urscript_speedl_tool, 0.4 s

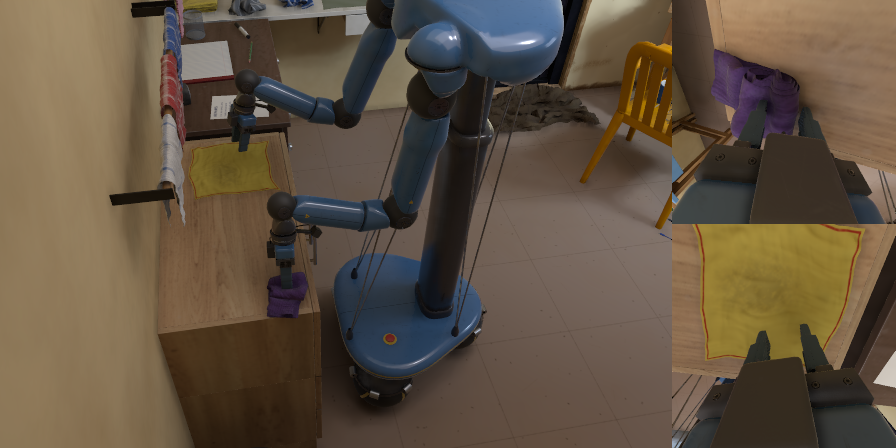R -301 1241 1613, -20 98 -7, -50 -4 87, 45. L -124 1302 1096, 2 97 -25, -10 25 96, 47. Base. Camera 2124, 1 71 71, 100 -1 0

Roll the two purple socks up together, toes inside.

speedl(in_tool([0.000, 0.000, 0.000, 0.00, 0.00, 0.00]), a=5) # right
rq_move(133) # right
speedl(in_tool([0.001, -0.004, 0.001, 0.04, -0.01, 0.00]), a=5) # left
rq_move(150) # left
set_base([0.000, 0.000, 0.000])
